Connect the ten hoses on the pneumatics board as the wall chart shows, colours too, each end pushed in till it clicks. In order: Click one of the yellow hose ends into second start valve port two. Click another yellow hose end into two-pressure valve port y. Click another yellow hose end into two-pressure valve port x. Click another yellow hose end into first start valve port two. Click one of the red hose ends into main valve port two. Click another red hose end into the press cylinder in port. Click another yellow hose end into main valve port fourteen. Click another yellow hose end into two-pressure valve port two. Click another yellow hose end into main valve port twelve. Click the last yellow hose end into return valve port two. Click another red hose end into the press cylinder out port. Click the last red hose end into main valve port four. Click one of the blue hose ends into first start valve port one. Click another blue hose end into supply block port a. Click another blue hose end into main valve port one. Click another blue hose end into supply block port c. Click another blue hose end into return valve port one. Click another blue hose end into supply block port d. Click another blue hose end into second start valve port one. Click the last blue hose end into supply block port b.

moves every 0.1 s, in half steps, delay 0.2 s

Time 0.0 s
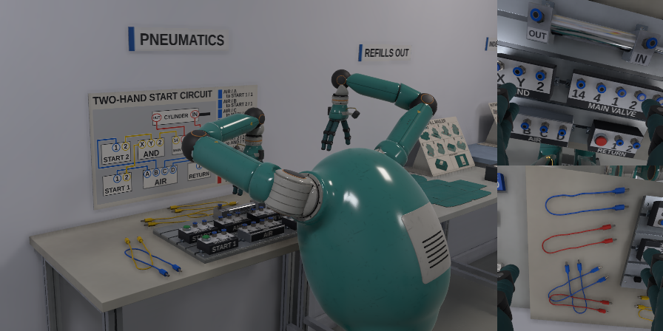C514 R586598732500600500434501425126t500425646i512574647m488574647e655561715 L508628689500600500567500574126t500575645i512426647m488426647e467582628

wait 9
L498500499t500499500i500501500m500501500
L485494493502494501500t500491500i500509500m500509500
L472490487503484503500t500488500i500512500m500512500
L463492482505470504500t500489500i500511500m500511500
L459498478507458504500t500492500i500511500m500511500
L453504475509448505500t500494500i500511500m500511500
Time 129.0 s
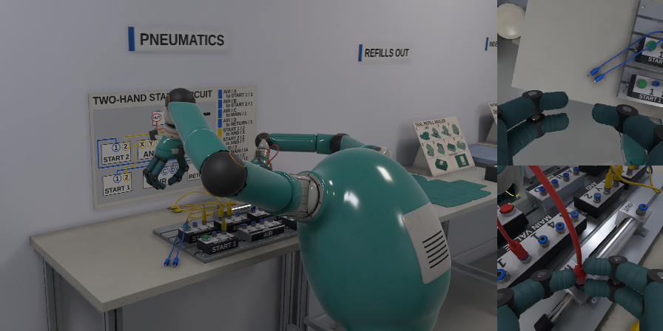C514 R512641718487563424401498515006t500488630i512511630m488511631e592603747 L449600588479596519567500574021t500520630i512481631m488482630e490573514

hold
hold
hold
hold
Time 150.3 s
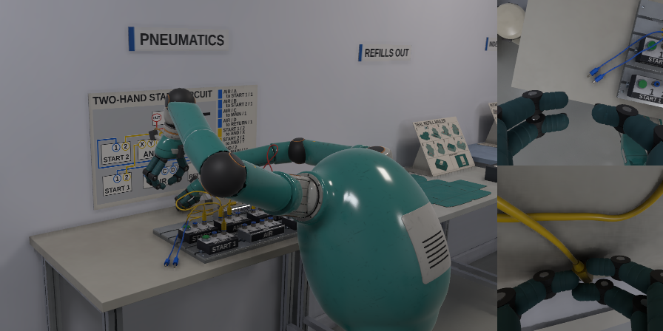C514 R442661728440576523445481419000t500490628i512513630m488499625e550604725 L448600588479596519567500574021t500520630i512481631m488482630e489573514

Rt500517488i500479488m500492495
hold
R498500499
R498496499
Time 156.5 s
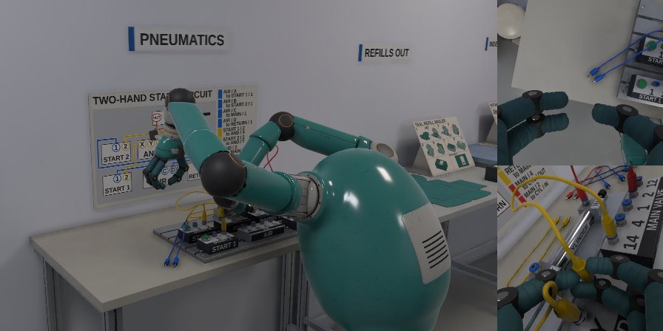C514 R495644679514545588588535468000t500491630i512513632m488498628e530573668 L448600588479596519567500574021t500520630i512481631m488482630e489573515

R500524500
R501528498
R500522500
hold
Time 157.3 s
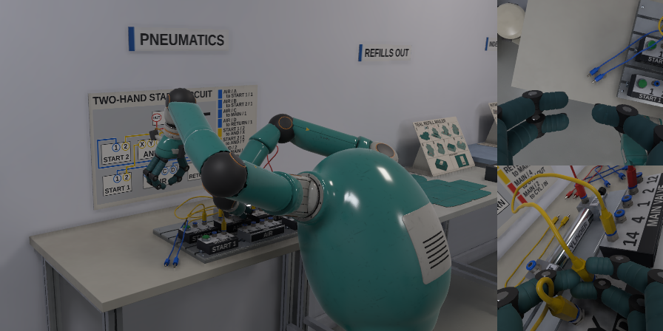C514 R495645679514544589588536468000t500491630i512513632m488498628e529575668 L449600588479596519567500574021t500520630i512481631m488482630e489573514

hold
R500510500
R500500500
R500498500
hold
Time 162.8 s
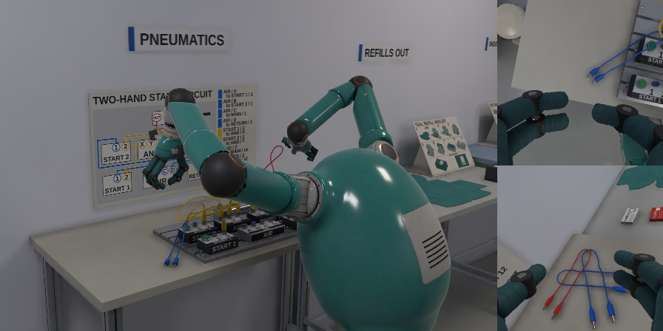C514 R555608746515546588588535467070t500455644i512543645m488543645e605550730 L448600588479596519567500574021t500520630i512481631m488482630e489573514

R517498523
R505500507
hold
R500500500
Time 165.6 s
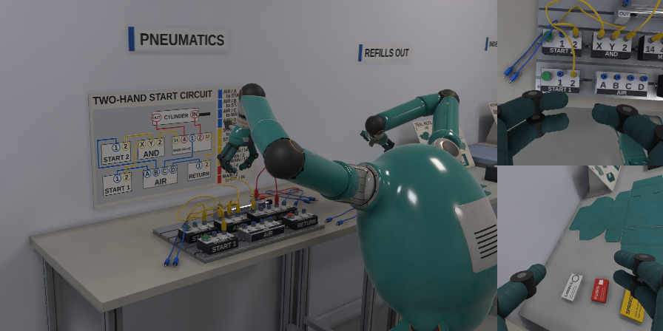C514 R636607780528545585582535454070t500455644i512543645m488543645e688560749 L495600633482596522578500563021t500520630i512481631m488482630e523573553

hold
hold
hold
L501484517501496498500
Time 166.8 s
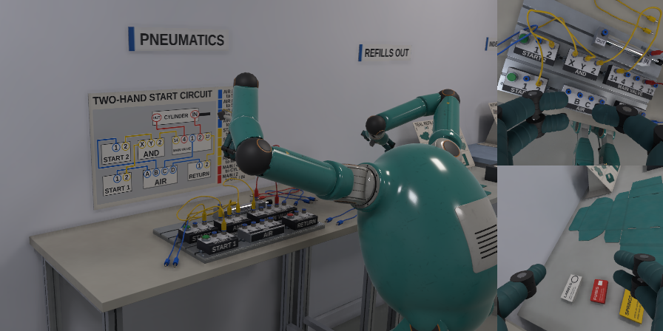C514 R636607780528545585582535454070t500455644i512543645m488543645e689560749 L496594654492596527553481583021t500520630i512481631m488482630e504577575

L500516605509450468500
L500520605508450470500
L500528605506448465500
L500532602504450464500
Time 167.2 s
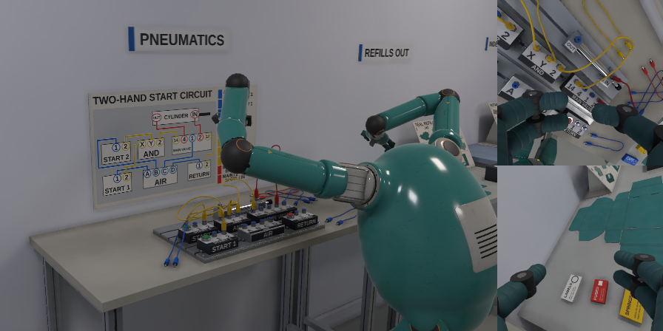C514 R636607780528545585582535454070t500455644i512543645m488543645e689560749 L496595677504594533513467593021t500520630i512481631m488482630e496581595

L500538602503452466500
L499544599501452464500
L499550594500452463500
L500558589497452463500
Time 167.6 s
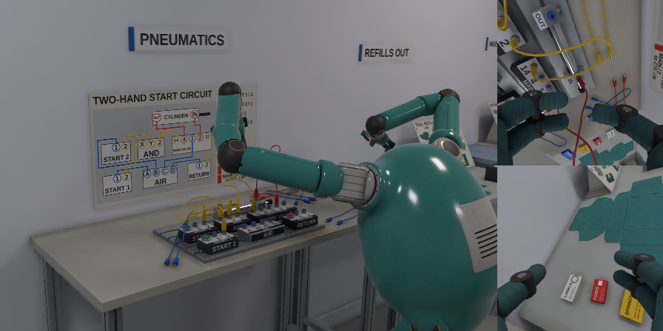C514 R636607780528545585582535454070t500455644i512543645m488543645e689560749 L497602700515591538469467589021t500520630i512481631m488482630e493586613

L500566584496454462500
L499576578496454462500
L498582570493454462500
L499588557491458461500
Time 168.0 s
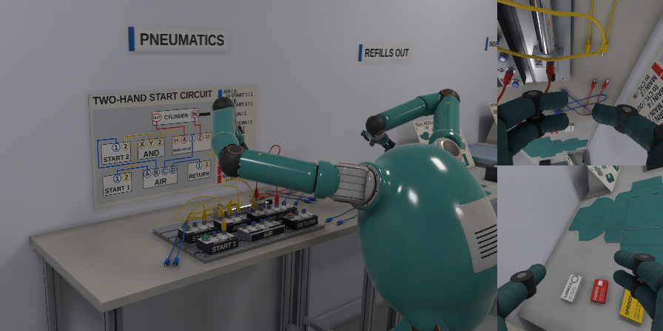C514 R636607780528545585582535454070t500455644i512543645m488543645e689560749 L497614720526586543433484573021t500520630i512481631m488482630e494593627

L501592545493460462500
L500592531492464467500
L499590523491470471500
L500576513494482482500
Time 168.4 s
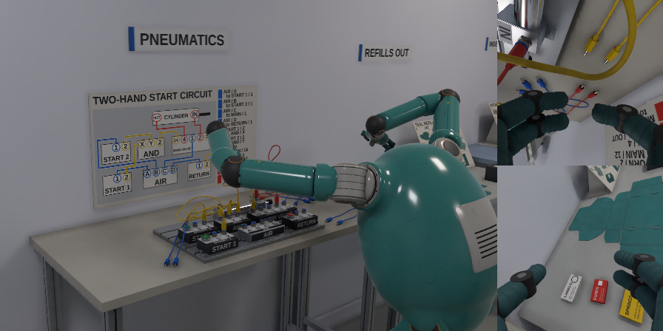C514 R636607780528545585582535454070t500455644i512543645m488543645e689560749 L498633733536580548413511547021t500520630i512481631m488482630e495604635

L500556506498492493500
L500530500
hold
hold
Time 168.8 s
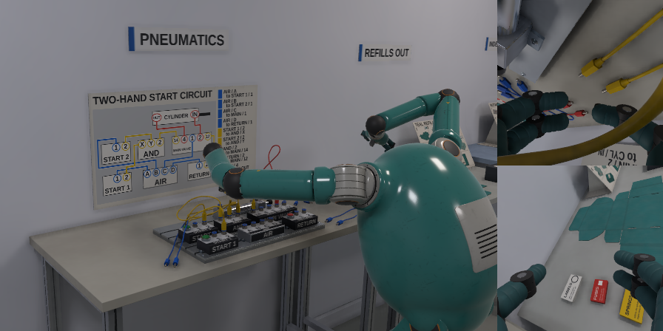C514 R636607780528545585582535454070t500455644i512543645m488543645e689560749 L498649737541577549409527533021t500520630i512481631m488482630e496612637

hold
L499524502501502498500
L497546503
L497548503500502500500
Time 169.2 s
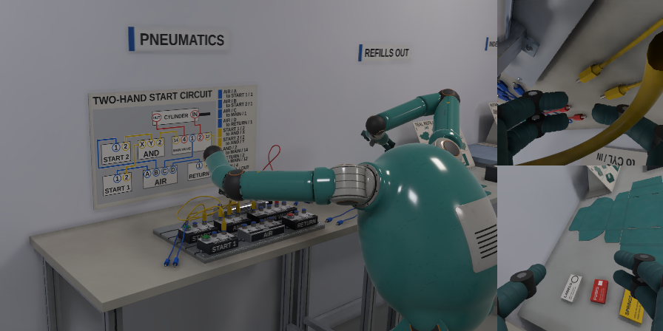C514 R636607780528545585582535454070t500455644i512543645m488543645e689560749 L498650737540577550409526533021t500520630i512481631m488482630e496613636

L500532503
L500522500
L500516500
L500510500
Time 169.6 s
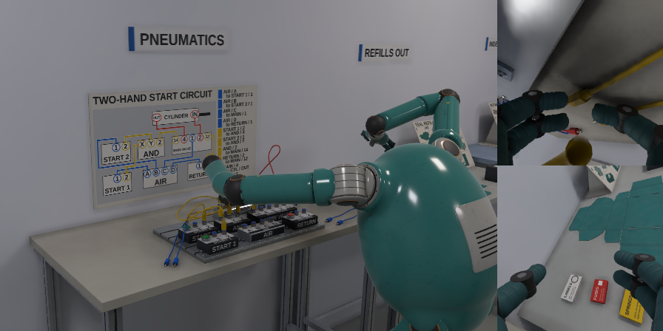C514 R636607780528545585582535454070t500455644i512543645m488543645e689560749 L497660737541576549410526534021t500520630i512481631m488482630e497617637

hold
hold
Lt500494500i500505499m500504500
hold
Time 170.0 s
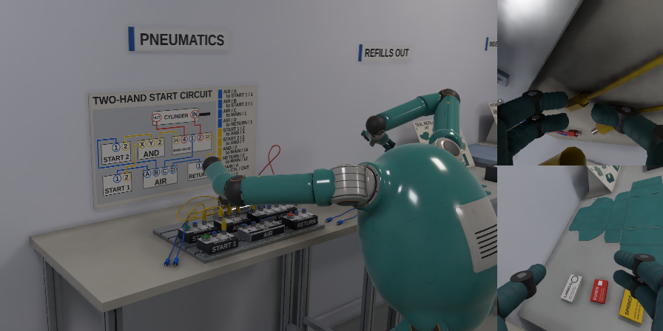C514 R636607780528545585582535454070t500455644i512543645m488543645e689560749 L497660737541576550410526535021t500519629i512481631m488482630e497618637

Li500505500m500504500
Lt500497500i500505500m500504500
Lt500498500i500505500m500504500
Lt500500501i500499500m500504500
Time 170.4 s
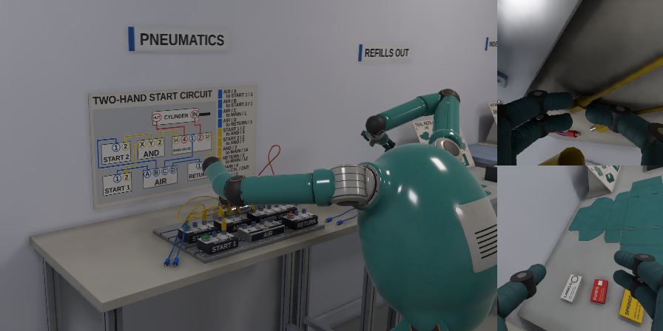C514 R636607780528545585582535454070t500455644i512543645m488543645e689560749 L497661737541577550410526534011t500514629i512485630m488486630e497618637

Lt500502500m500504500
Lm500504500
Lm500504500
Lm500504501
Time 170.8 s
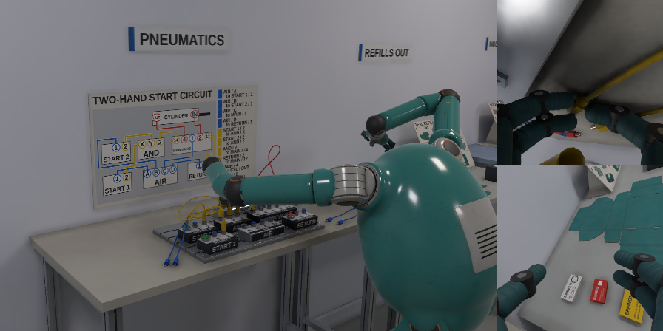C514 R636607780528545585582535454070t500455644i512543645m488543645e689560749 L497661737541577550410526534008t500513629i512486631m488491630e497618637

Lm500504501
Lm500504501
Lm500505500
Lt500496499i500503499m500502499
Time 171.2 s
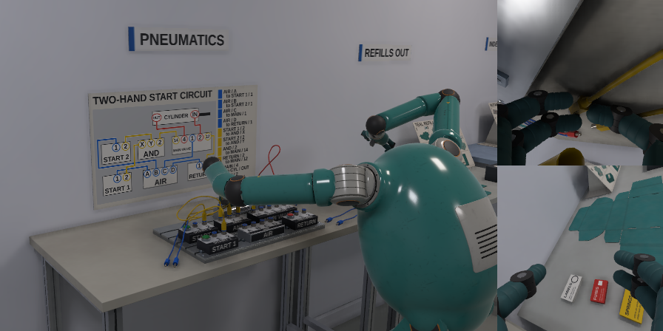C514 R636607780528545585582535454070t500455644i512543645m488543645e689560749 L497661738541576550410526534008t500515629i512485631m488495630e497618637

Lt500489494i500509495m500507495
Lt500482489i500515492m500511492
Lt500482488i500516491m500512491
Lm500510494
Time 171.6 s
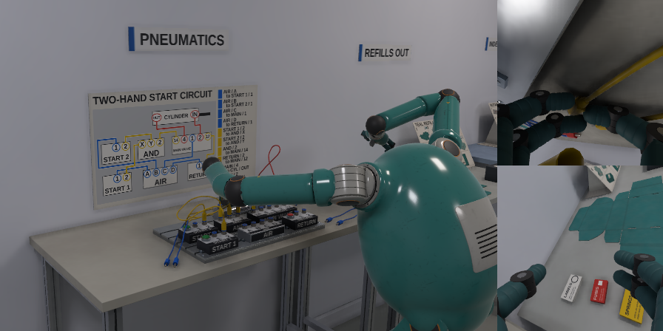C514 R636607780528545585582535454070t500455644i512543645m488543645e689560749 L497661737541577549410526534000t500511628i512487630m488501628e497618637

Li500517491
Lt500483488i500518491m500510494
hold
L502498501
L502494501
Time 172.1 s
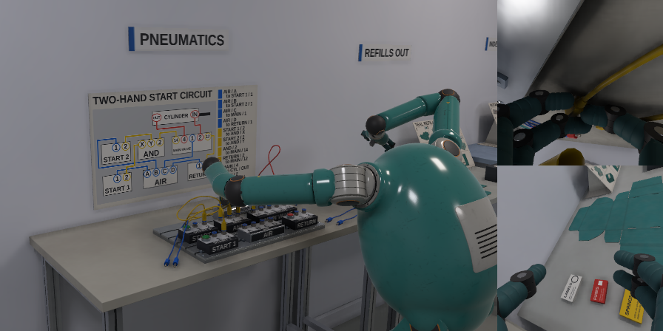C514 R636607780528545585582535454070t500455644i512543645m488543645e689560749 L497661737541577549410526534000t500509628i512487630m488504627e498618638

L502484501t500484489
L500472500t500487492i500516493m500506496
L500462500t500491494i500513495m500503498
L498452499t500492495i500511495m500502498
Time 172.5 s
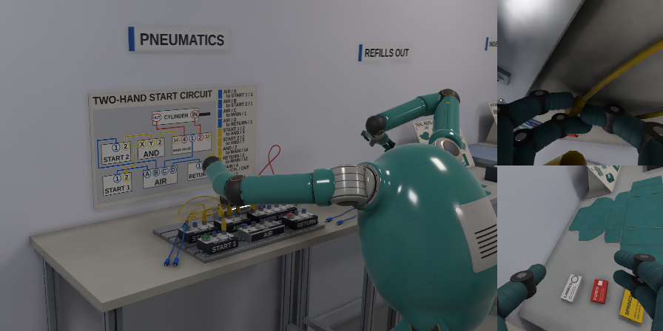C514 R636607780528545585582535454070t500455644i512543645m488543645e689560749 L497659737541577549410526534000t500509628i512486631m488504628e497617638

L500438500502502507500
L501424498507508522500
L505416497511514536500
L508416494512516544500
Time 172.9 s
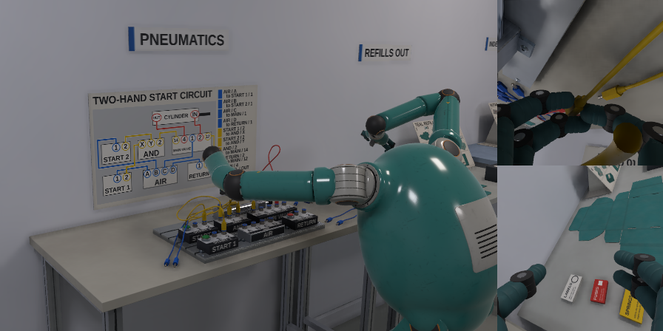C514 R636607780528545585582535454070t500455644i512543645m488543645e689560749 L497649737540577550410524535000t500509629i512487631m488503629e496612637

L514416493511518549500e493440478
L515416492508520552500
L519414487506520555500
L524414484504522556500
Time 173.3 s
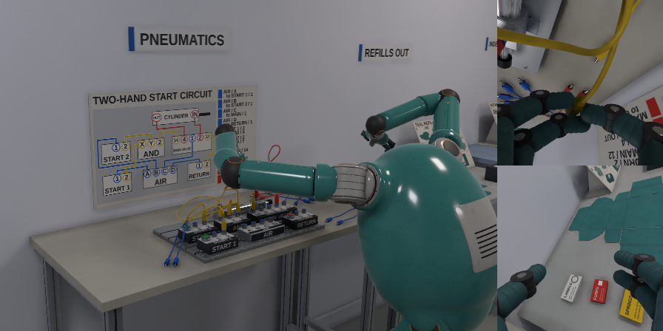C514 R636607780528545585582535454070t500455644i512543645m488543645e689560749 L499631736521582553412492546000t500509629i512487631m488503629e494601632

L532420478499522557500
L539424473494520556500
L549434468493520554500
L557448461490520555500
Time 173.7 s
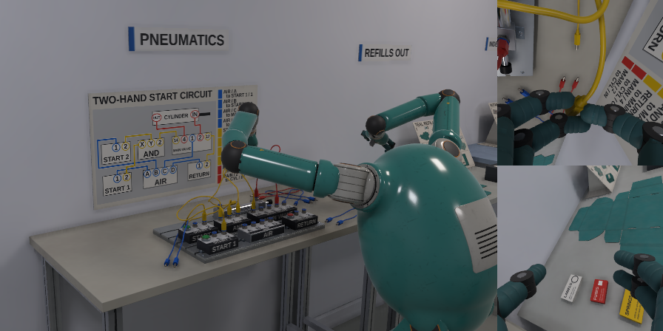C514 R636607780528545585582535454070t500455644i512543645m488543645e689560749 L502615733497583555428460557000t500509629i512487631m488503629e495588630

L562472455486520556500
L566502454482518555500t500490493i500513494m500505497
L565530455480518554500t500488492i500514493m500507496e515476526
L552554463477516551500t500486490i500516492m500508494e517488541
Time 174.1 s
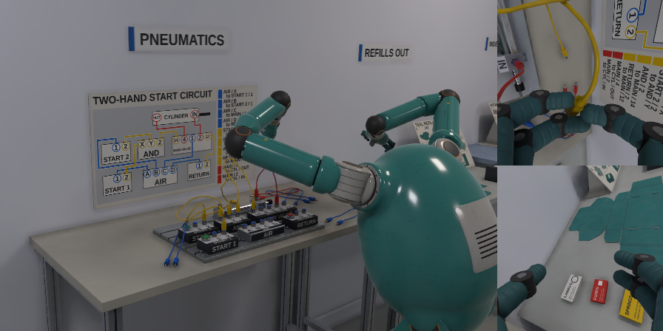C514 R636607780528545585582535454070t500455644i512543645m488543645e689560749 L514602724467578553463438569000t500509629i512487631m488503629e498579631

L543570471474514552500t500484488i500517490m500509493e520494554
L532578480471514549500t500485489i500517491e528494563
L523574485474510543500t500487490i500516492m500507495e536482562
L516570490476508537500t500490493i500513494m500504497e545474562
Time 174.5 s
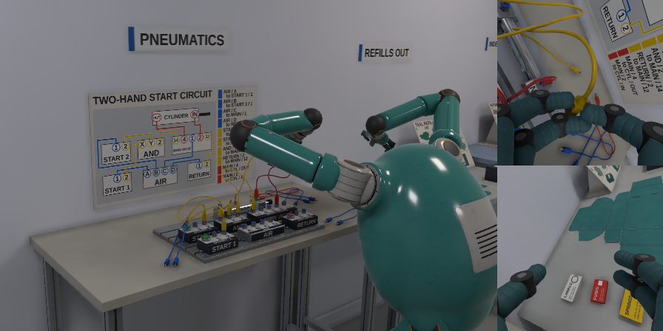C514 R636607780528545585582535454070t500455644i512543645m488543645e689560749 L525612715443568546498442582000t500509629i512487631m488504628e502575639

L510564495481506528500t500492495i500511495m500503498e543480555
L504560498489502517500e530492542
L501542498494500508500e518498526
Le507502511
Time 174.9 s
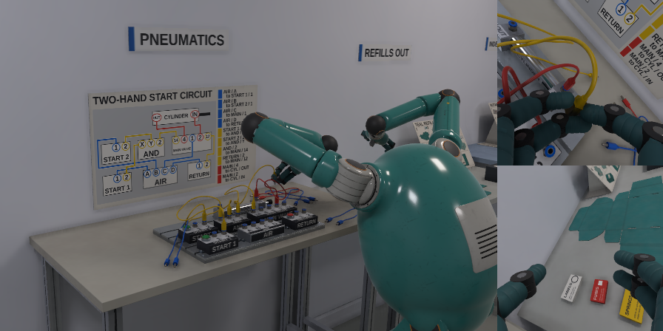C514 R636607780528545585582535454070t500455644i512543645m488543645e689560749 L528625713429557540517458589000t500509629i512487632m488504628e510571652

L500504500
hold
hold
hold
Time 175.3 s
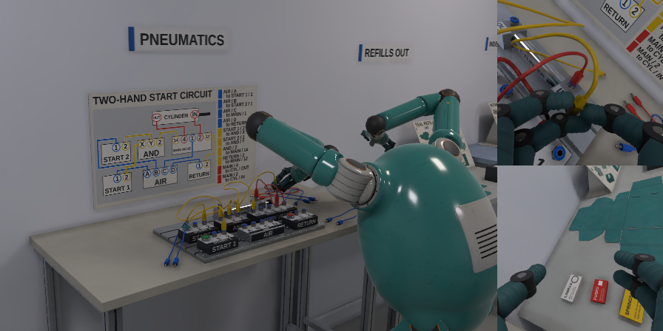C514 R636607780528545585582535454070t500455644i512543645m488543645e689560749 L529632713426555538519463591000t500509630i512487632m488504629e512571656

hold
hold
hold
hold
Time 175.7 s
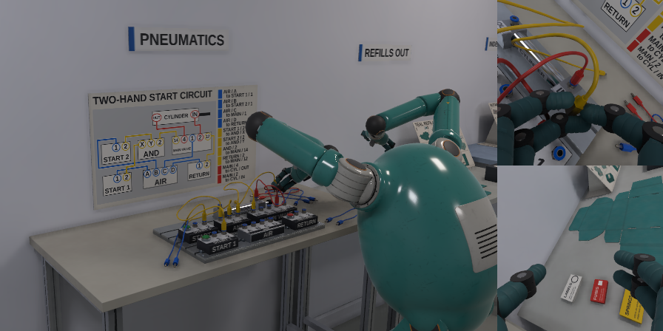C514 R636607780528545585582535454070t500455644i512543645m488543645e689560749 L529632713426555538519463591000t500509630i512487632m488504629e512571656

hold
hold
hold
hold
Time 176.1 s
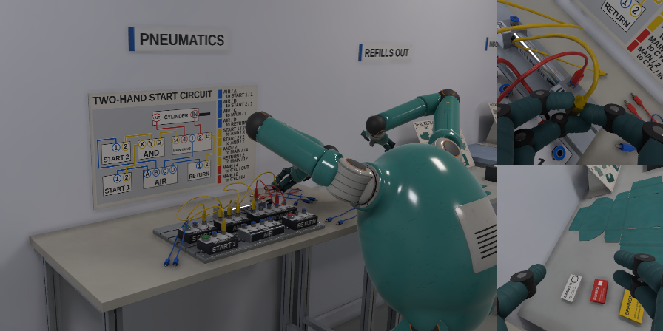C514 R636607780528545585582535454070t500455644i512543645m488543645e689560749 L529632713426555538519463591000t500509630i512487632m488504629e512571656

hold
hold
L516504500e520484514
L533510499502500501500e538474530
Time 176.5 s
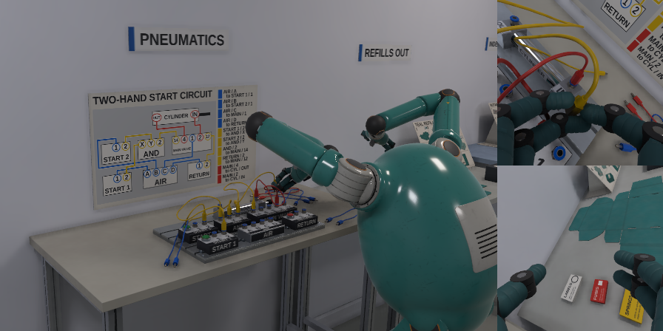C514 R636607780528545585582535454070t500455644i512543645m488543645e689560749 L529632713426555538519463591000t500509630i512487632m488504629e512571656

L540514500503500503500e543478536
L537520500t500489492i500513493m500505496e543486536
L526520501t500488491i500514493m500506495e532492527
L514518502t500486489i500516491m500508494e526492519
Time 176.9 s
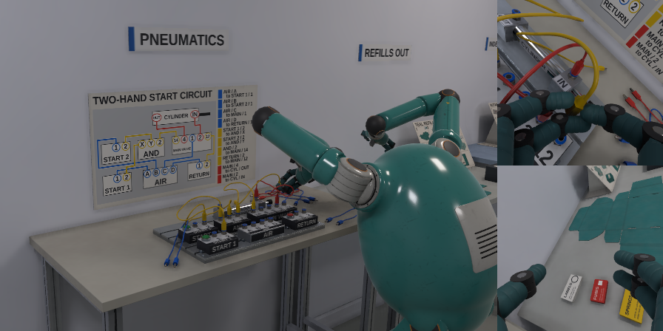C514 R636607780528545585582535454070t500455644i512543645m488543645e689560749 L533634712425554539519462591000t500509630i512487632m488504629e518568660

L507518501t500484488i500517490m500509493e518494513
L503518500t500483486i500519489m500510492e515496510
L500516500t500482486i500520489m500510492
L499512502
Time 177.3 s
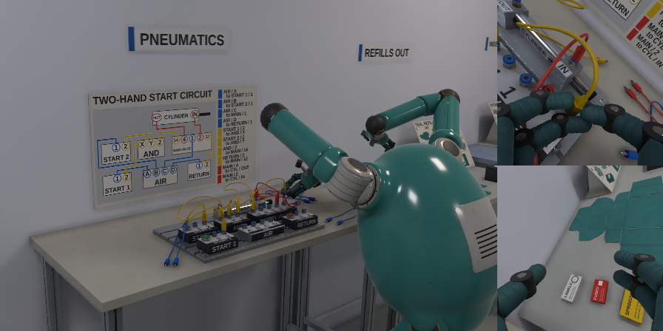C514 R636607780528545585582535454070t500455644i512543645m488543645e689560749 L538638713425554539520462590000t500509629i512487631m488504628e524566665

L499516502
L500512500t500483487i500519490m500509493
L500512500t500487490i500516492m500506495
L501514498t500488492i500515493m500505496
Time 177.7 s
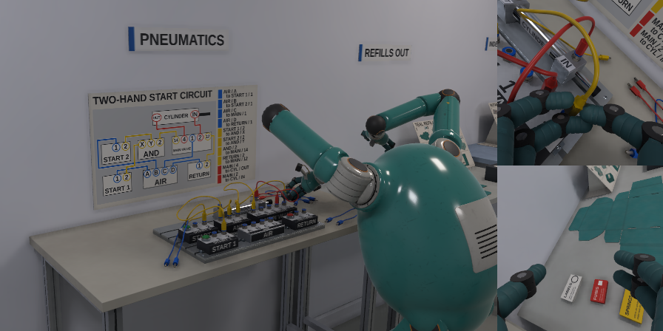C514 R636607780528545585582535454070t500455644i512543645m488543645e689560749 L538641713425554539519462590000t500508629i512486631m488505628e525567666

L501512498500500500500t500486490i500516492m500507495
Lt500484488i500518490m500508493
Lt500483486i500519489m500509492
Lt500482486i500520489m500510492
